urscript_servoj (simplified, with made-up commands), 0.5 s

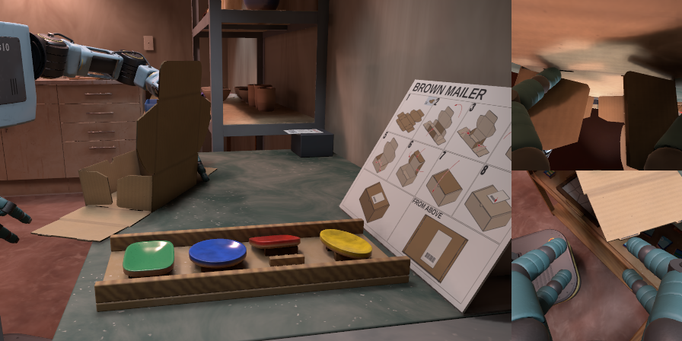R joints 22 107 -60 141 127 -21 15, 302 -199 31, 23 68 -69, 95 -31 1, 56, tips 18 -36 131, 19 36 131, -19 36 131, -19 -36 131. L joints 70 77 -94 101 -42 60 1, 405 224 25, -7 -78 -62, 100 -2 -8, 112, tips 19 95 113, 19 -42 130, -19 -98 110, -19 93 114. Torso joints 583. Base. Camera 909 -804 306, -25 94 -24, 97 26 0
right: servoj([0.3867, 1.8603, -1.0552, 2.4607, 2.2208, -0.3727, 0.2656])
right: rq_move(126)
right: set_thumb([0.018, -0.036, 0.131])
right: set_index([0.019, 0.036, 0.131])
right: set_middle([-0.019, 0.036, 0.131])
right: set_ring([-0.019, -0.036, 0.131])
left: servoj([1.2253, 1.3354, -1.6373, 1.7620, -0.7402, 1.0509, 0.0132])
left: rq_move(0)
left: set_thumb([0.019, 0.095, 0.113])
left: set_index([0.019, -0.042, 0.130])
left: set_middle([-0.019, -0.098, 0.110])
left: set_ring([-0.019, 0.093, 0.114])
set_torso([0.583])
set_base([0.000, 0.000, 0.0000])

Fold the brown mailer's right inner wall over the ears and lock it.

right: servoj([0.3155, 1.7512, -1.0216, 2.3788, 2.1092, -0.3688, 0.3298])
right: rq_move(127)
right: set_thumb([0.018, -0.037, 0.131])
left: servoj([1.2312, 1.3353, -1.6442, 1.7796, -0.7851, 1.0334, 0.0322])
left: set_index([0.019, -0.044, 0.129])
left: set_middle([-0.019, -0.093, 0.114])
left: set_ring([-0.019, 0.083, 0.122])
set_base([0.000, 0.000, -0.0002])
